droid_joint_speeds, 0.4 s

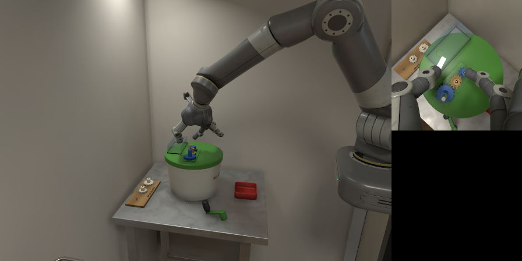R joints -51 36 -52 105 -5 35 127, 688 -6 245, 39 -38 -84, -63 -77 5, 44, tips 0 -42 176, 30 121 160, 0 26 178, -30 125 157. Torso joints 743. Camera 269 914 612, 37 -87 -32, -92 -39 0

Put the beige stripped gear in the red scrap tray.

[-0.18, 0.28, -0.18, -0.11, 0.05, 0.36, 0.42, 0.78, 0.000, 0.005, -0.001, 0.000, 0.000, 0.000, 0.000, -0.005, -0.001, 0.000, 0.000, 0.000, 0.000]
